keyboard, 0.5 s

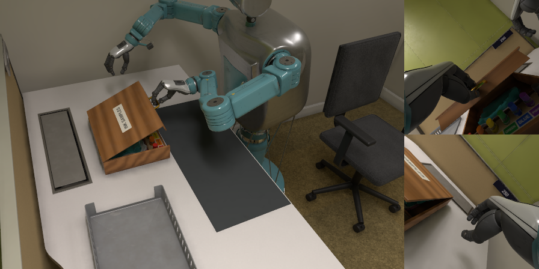R -326 787 1319, -15 98 -9, -84 -17 -51, 26, tips 15 26 124, 21 68 125, 4 67 125. L -140 789 1109, -65 72 -23, 68 69 25, 0, tips 16 -39 124, 22 -52 125, 4 -51 124. Base. Camera 955, 3 65 76, 100 -5 0

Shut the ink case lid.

L> d12 f46 w5 k1 j2
